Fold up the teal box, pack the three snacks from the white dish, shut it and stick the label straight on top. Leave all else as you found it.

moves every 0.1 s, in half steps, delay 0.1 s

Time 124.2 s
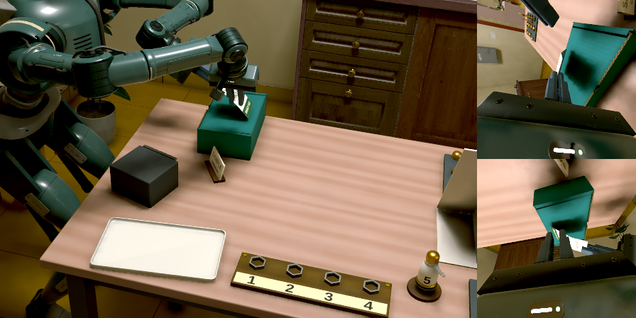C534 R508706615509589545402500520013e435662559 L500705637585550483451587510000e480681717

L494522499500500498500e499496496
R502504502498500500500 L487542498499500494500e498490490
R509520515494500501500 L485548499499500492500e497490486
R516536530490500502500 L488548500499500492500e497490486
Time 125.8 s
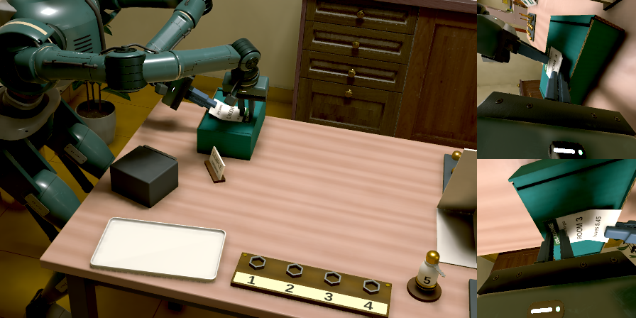C534 R516726634507594534402501520013e448667575 L495723638589542482459591508000e479677711

L498496500500500500512e500488500
L493490503e497474496
R500512500498500500500 L473482517500500502500e493454495
L456478535501500506500e490438502
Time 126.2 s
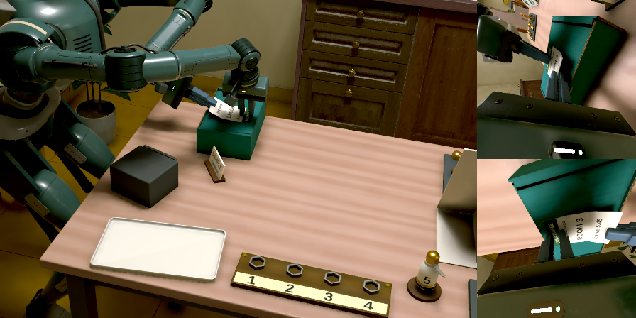C534 R516726634507594534402500520013e448667575 L494721639589542482459591508000e479671710

L463470552505500515500e490424530
R500510498 L479468563506500523540e492432565
R492492500 L495466568505500528540e493452591
R478478502 L504468566506500531540
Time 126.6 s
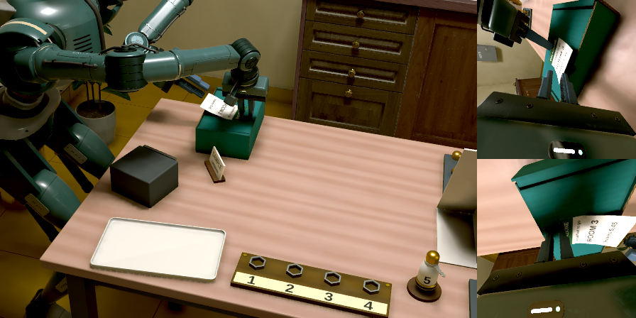C534 R515726634507594534402501520013e448666575 L488715650583553483448585511025e477658723

R465480507 L511468567506498533540
R455496509 L515472566506498533540
R467512506 L519474566506500533532
R484518503 L519472566506500531500
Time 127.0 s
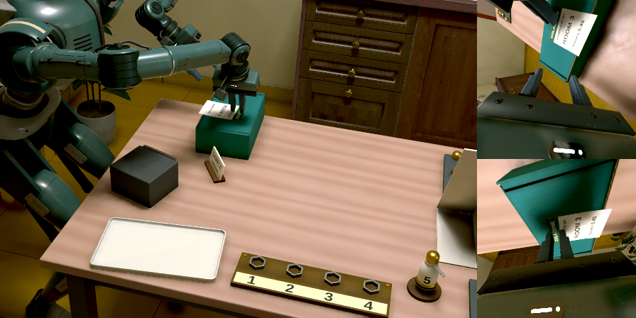C534 R507724636507594533402501520013e445664570 L491709665567573487429569514061e473655746

R494522501 L517470566506500531500
R496520501 L516470564506500533500
L516472564506500533500
R498514500 L516474560506500531500
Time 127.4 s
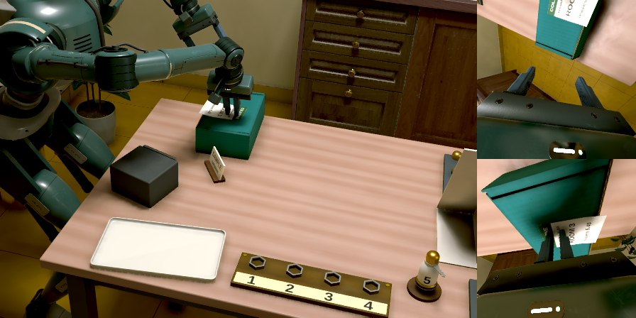C534 R506726636508594534402502520013e444664570 L495701681544589491413545518080e467656761

L509484537504500520500
R496512501
R490496502
R480480504 L502500500502500500500
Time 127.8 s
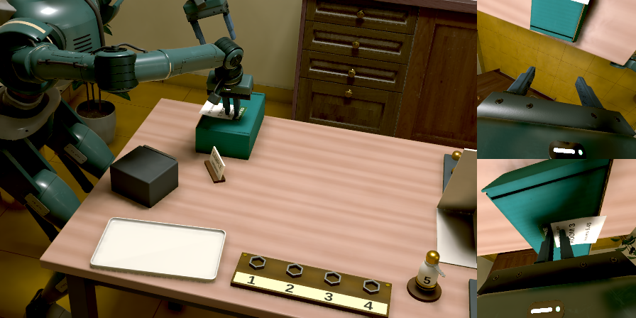C534 R506726636508594533402501520013e444664569 L496699686536593492409537518080e465656764

R467478508
R457494510 L500500500
R467510506
R482520503
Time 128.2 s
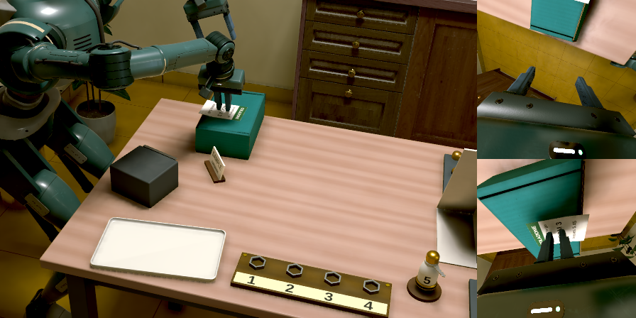C534 R498724638507594533402501520013e441662566 L497699686536593493409537519080e466656764

R492522501
R496520501
R498514500
hold
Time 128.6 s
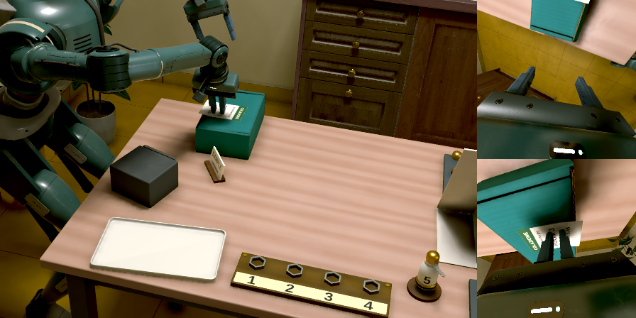C534 R497726638508594534402501520013e441663566 L496699686537593493409537519080e466656764

hold
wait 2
L504500501
hold
hold
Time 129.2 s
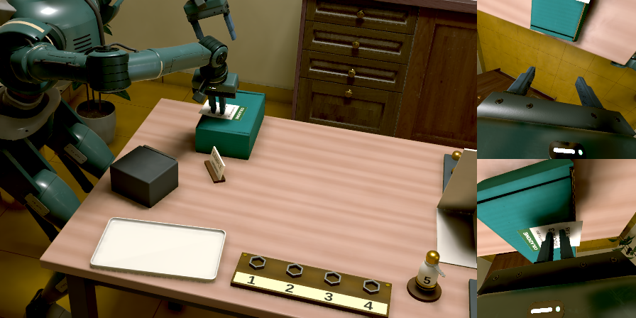C534 R497726638508594534402501520013e441663566 L497699686537593493409537519080e466656764

hold
R501478496501500504540
R503444485501500504540
R511426461502500500540
R516432436502500500540
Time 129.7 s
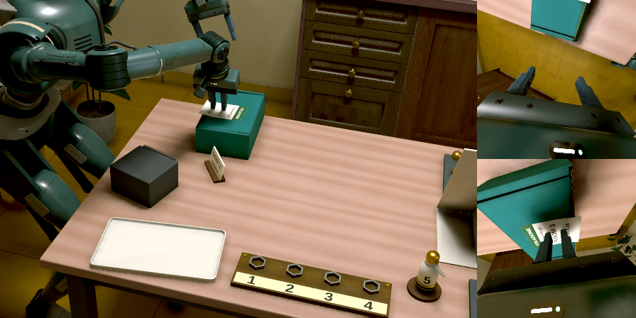C534 R497719636507594534402500520027e438660564 L497699686536593493409537518080e466656764

R518444425504500499540
R517454428504500499537
R512466443
R507478462502500500500
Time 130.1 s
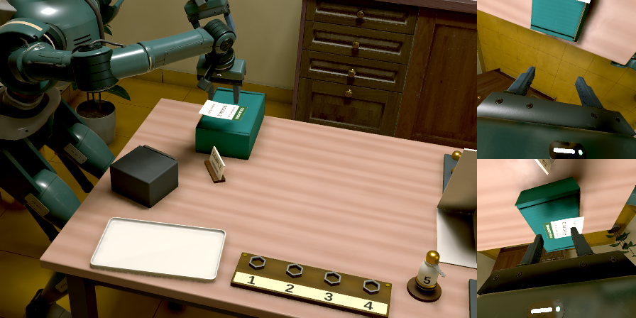C534 R501706619508593536402500520067e433659559 L497699686536593493409537519080e466656764

R504490481
hold
R500500500
hold
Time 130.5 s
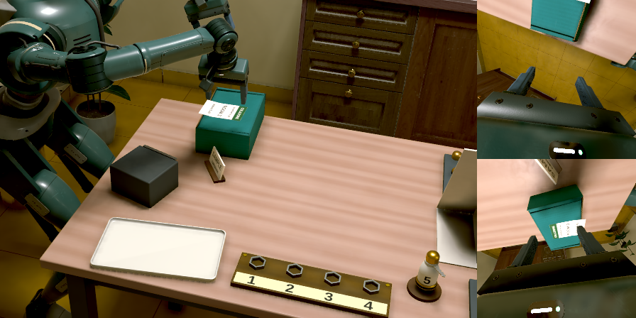C534 R502705616508593537402500520077e432659558 L497699686536593493409537518080e466656764

R500504502500500500460 L497504494500500498460e497492496
R500524510502500500460 L490520467497502486460
R500548520504500499460 L480536437495504474460
R499562527504502499460 L473542424492506471460
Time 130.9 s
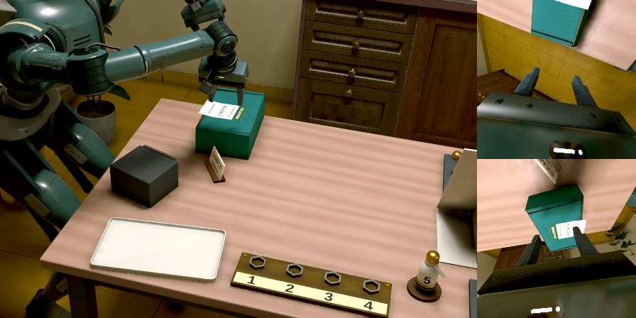C534 R502710619508592538402500520053e433661558 L495703679546588490414547519056e468655759

R499562529504502499460 L473542424492506469468
R498552523504502499500 L473542424492506469500
R499542515504502499500 L473542424492506469500
R499530506 L475544423492504469500
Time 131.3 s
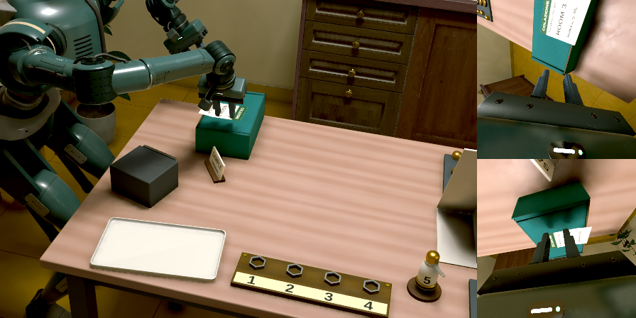C534 R502722623509591541402500522017e435666558 L488713662564575483428567520024e475657741

R500518502 L480546426493504473500
R500514502 L488544435494502477500
R500514502 L494538448494500481500
R500514500 L497530462495500487500
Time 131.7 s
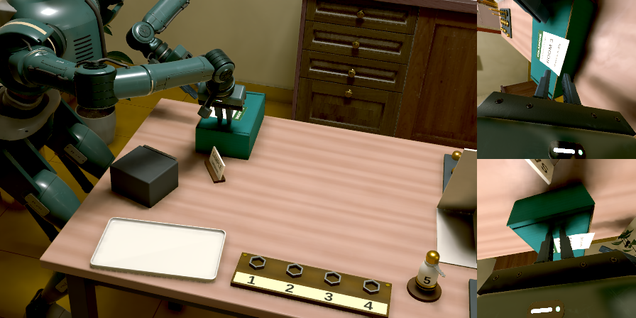C534 R502726624509591541402500522013e435668558 L485723648576561479442579517024e478663720

R500512498 L499522474497500493500
L500512488499500496500
hold
L502500500
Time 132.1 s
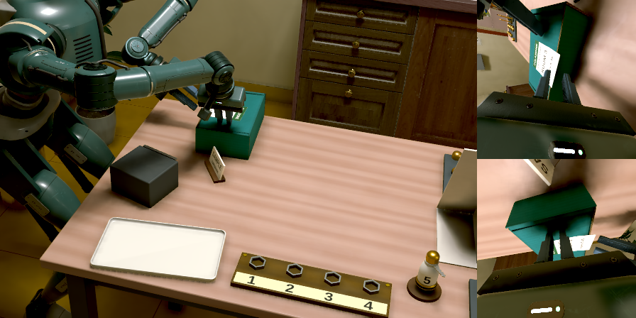C534 R502726624510591541402500522013e435668558 L485725644579557478445582516024e478665715

hold
hold
L512502498
L523502494
L527502493
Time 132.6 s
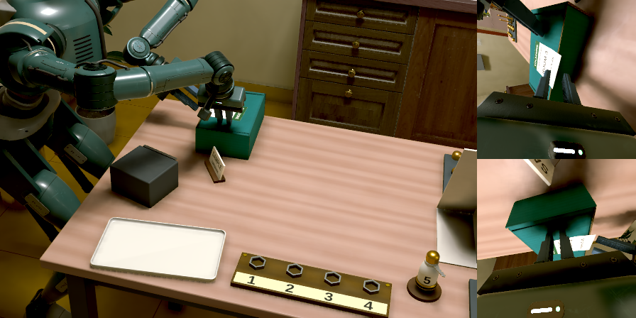C534 R502726624510591541402500522013e435668558 L487726643579557478445582516024e478665716

L525500493e498492502
L517492495
L506482497
L500486500
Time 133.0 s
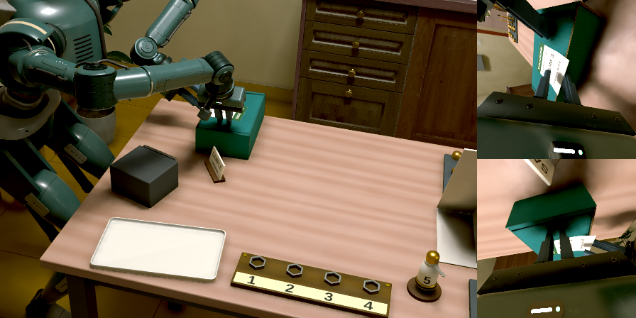C534 R502726624510591541402500522013e435668558 L491724642579558478445582516024e478663717

hold
hold
L502500500500500500476
hold
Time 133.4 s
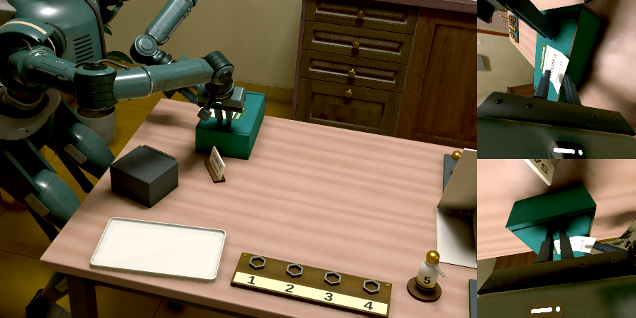C534 R502726624510591541402500522013e435668558 L491723643579558478445582516015e478663717

hold
hold
hold
hold
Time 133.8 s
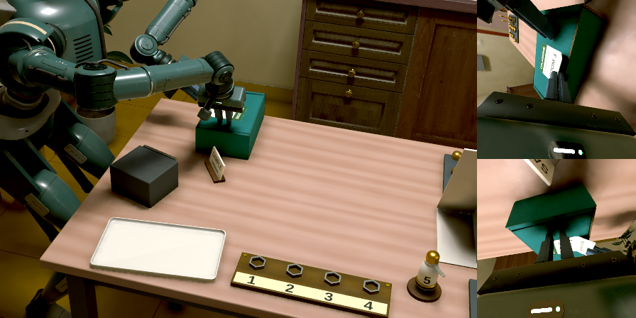C534 R502726624510591541402500522013e435668558 L491723643579558478445582516000e478663717

hold
hold
L504498499502500512500
L506496499506500521500
L508492499506500521500
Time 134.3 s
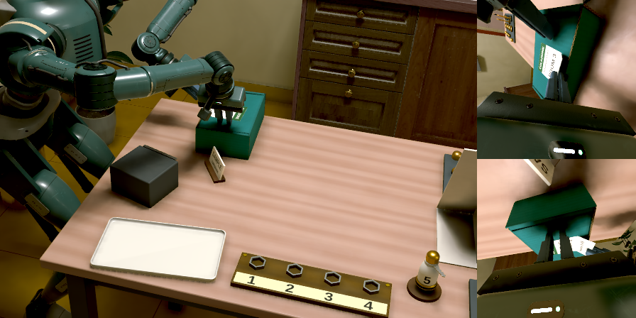C534 R502726624510591541402501522013e435668558 L491722642574564479438577518000e478662719

L507490497506500519500
L509486496505500515500
L509488496503500514500
L504492499
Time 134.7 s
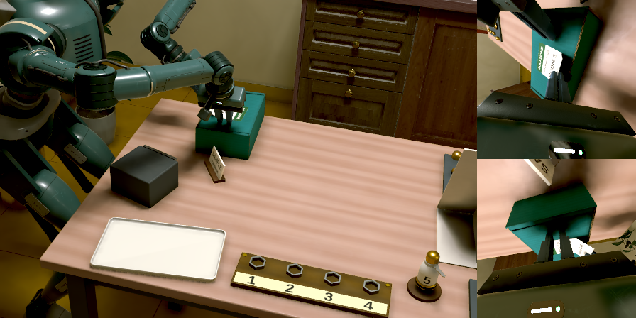C534 R502726624510591541402501522013e435668558 L493720642565574482429567520000e478661721

hold
hold
hold
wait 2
L500502498
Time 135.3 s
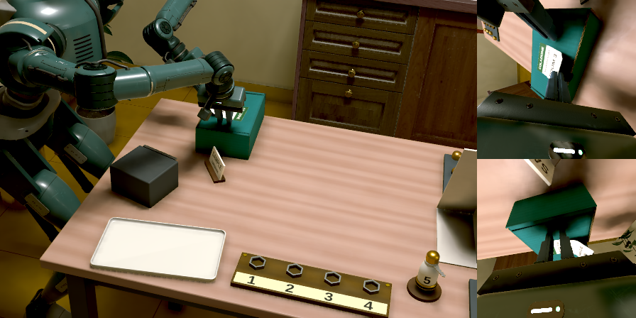C534 R502726624510591541402501522013e435668558 L493719642564574482429567520000e478661722

hold
hold
hold
L507486497501500504500
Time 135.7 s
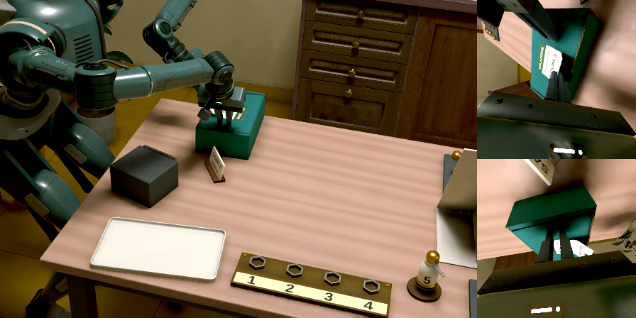C534 R502726624510591541402501522013e435668558 L493719642565574482429567520000e478661721

L513472495
L517464493501500504500
L519464494
L519464494500500498500
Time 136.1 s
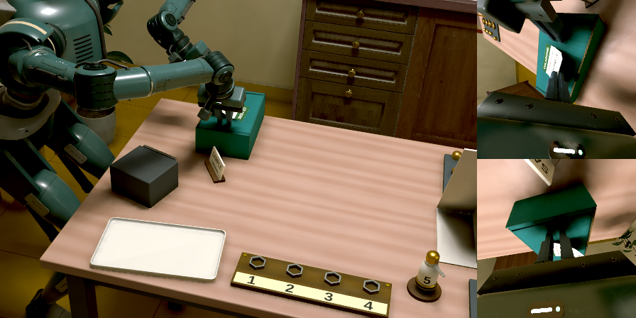C534 R502726624510590541402501522013e435668558 L496712641562576483427565521000e477658722

L519466494499500494500
L521464494496500489500
R501504496 L521466494495500483500
R503474485 L513480495494498481500
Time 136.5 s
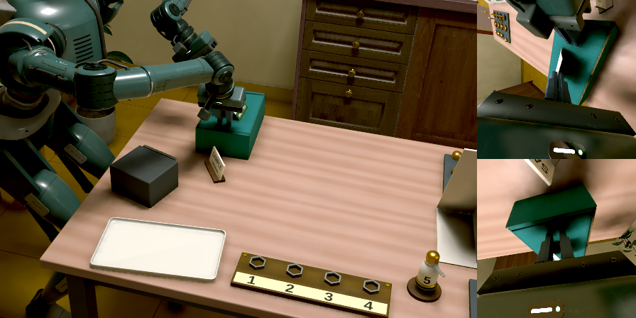C534 R502726624509591541402500522013e435668558 L500705640568570481432571519000e476655723

R509438474500500500500 L501496494494496481500
R519418470504500499500 L495504495496496478500
R523424469504500499500 L495504495496494478500
R522442475504500499500 L495504495494494479500
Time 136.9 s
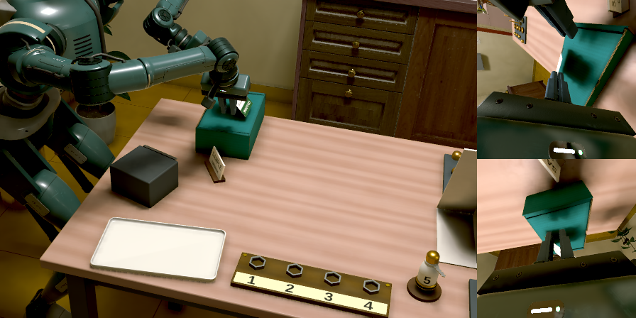C534 R505711617510590543402500522013e434664558 L500704638579558481444582514000e475654719

R515460485504500499500e501486506 L495504495494496481500
R509482492e501488506 L498504498498496488500
Le497494493
R500500500 L500500500
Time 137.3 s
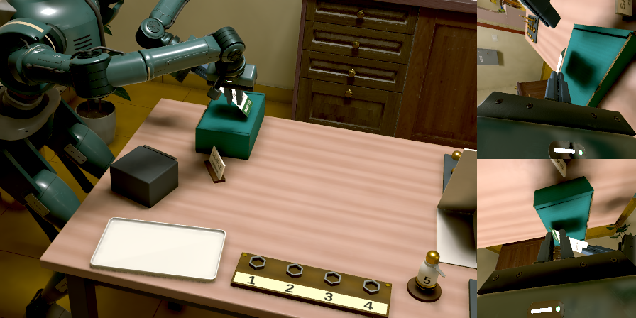C534 R507706615510589544402500522013e434662559 L499705638585550481451587511000e475654715

hold
L500504500
L496522503500500498500
R503504504 L493542505499498496500
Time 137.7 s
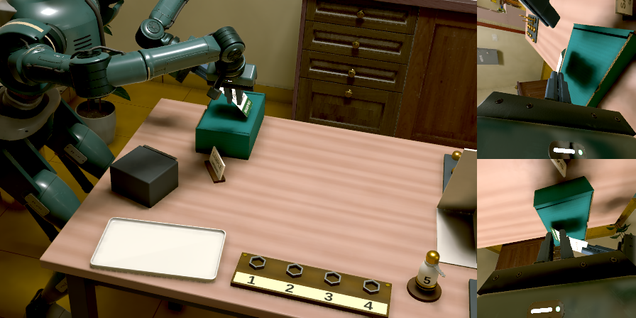C534 R507706615510589544402500522013e434662559 L499708638585549482452587510000e475655715

R509520517494500501500 L489552504499498494500
R518536531490498502500 L486552503499500494500
R522542541488498502500 L489546504499500494500
R520542543488498502500 L488540502499500494500
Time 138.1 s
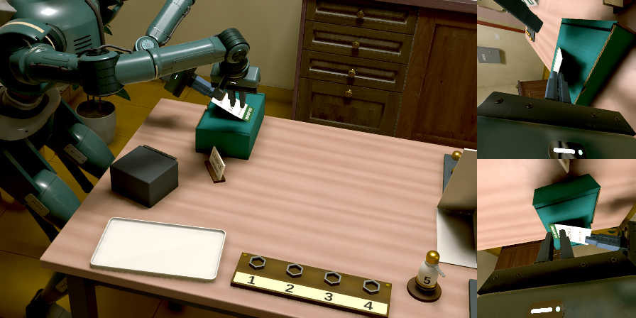C534 R511712621508592539402500521013e439662564 L496718639587545482456589509000e476661710

R517536548492500501500 L490532502499500494500
R518530550494500501500 L492526501499500496500
R515530546
R512532541496500501500
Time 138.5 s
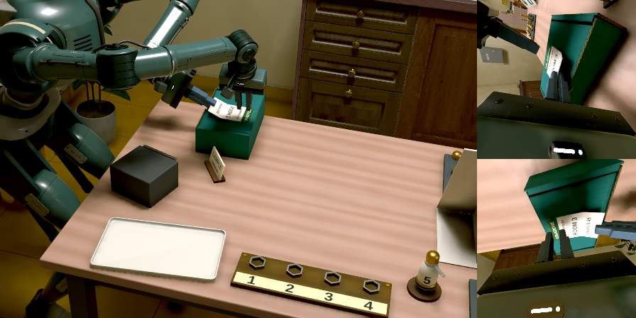C534 R514720632507594534402500520013e446664573 L495723639589542481459591509000e477665708

R509530525 L500500500
R504526509
R500524500
R500520500
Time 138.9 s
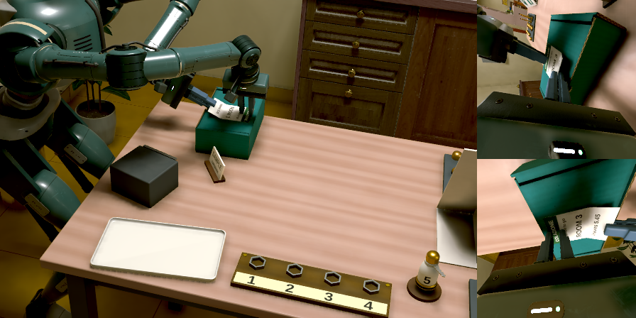C534 R515726635507594533402500520013e449667576 L495723639589542481458591509000e477665708

R500512500
R500512500500500500500
hold
hold
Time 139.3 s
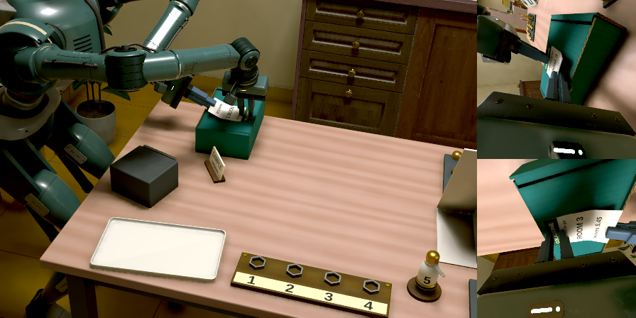C534 R515726635508594534402501521013e449667576 L495723639589542481459591509000e477665708

L500498500500500500512
R500514500 L502494500
hold
hold
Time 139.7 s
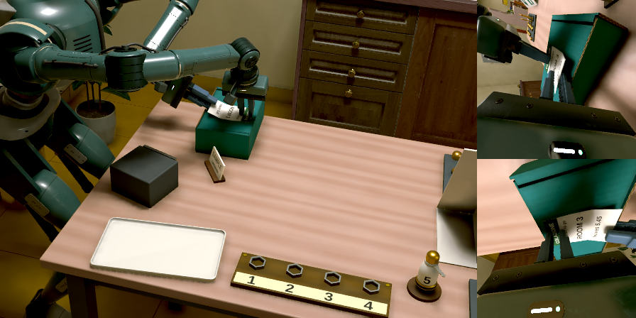C534 R515726635508594534402501521013e449667576 L495722639589542481459591509012e477664708

hold
hold
hold
L502500500
hold
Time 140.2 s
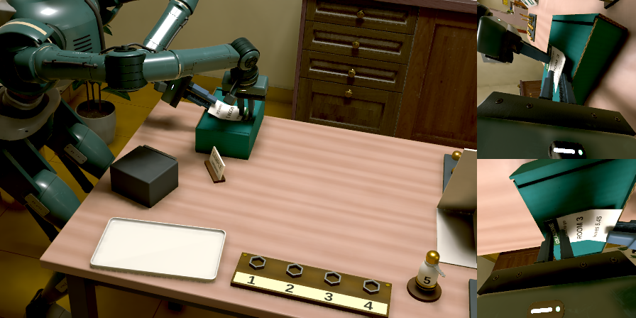C534 R515726635508594534402501521013e449667576 L495722639589542481459591509012e477664708

hold
hold
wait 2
L504500499
hold
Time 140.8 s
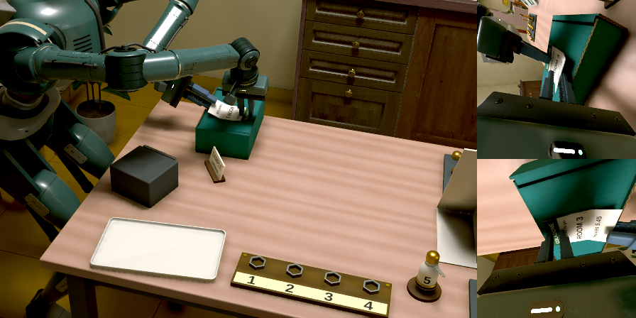C534 R515726635508594534402501521013e449667576 L495722639589542481459591509012e477664708

hold
hold
L490500502
L479496506
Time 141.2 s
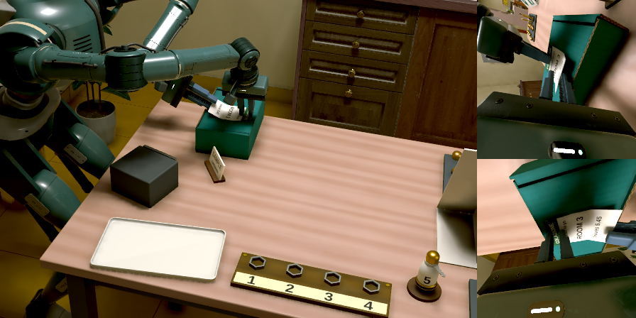C534 R515726635508594534402501521013e449667576 L495722639589542482459591509012e477664708

L474494505e494486489
L477494508500500502500e490474488
L479484530501500508500e491458518
L484472556503500516500e497456560
